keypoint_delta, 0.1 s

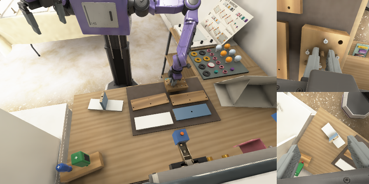R -332 258 483, -18 98 3, 57 8 82, 94. L 230 742 579, 0 100 0, -17 0 99, 18. Base. Camera 799, -1 83 56, 100 2 0

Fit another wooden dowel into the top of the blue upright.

R500500500 L500500500503500482497500517 B500500500
